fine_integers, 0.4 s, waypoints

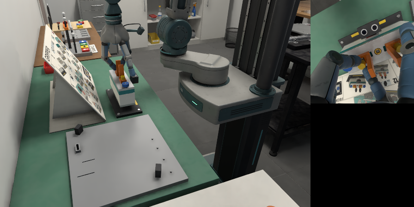R 400 -135 997, 1 -1 -100, 94 33 0, 11, tips 0 -16 156, 99 0 156, 0 14 157, -98 0 156. Base. Camera 576 738 1359, -30 -79 -53, -93 36 -1
39994,-13484,99677,18122,25564,-11,1103,0,-1589,15650,9858,0,15570,0,1413,15665,-9767,0,15563,0,0,0

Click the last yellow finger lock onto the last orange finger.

39979,-13442,99356,18115,25555,6,0,0,-953,15363,9849,0,15577,0,411,15164,-9817,0,15513,0,-3,1
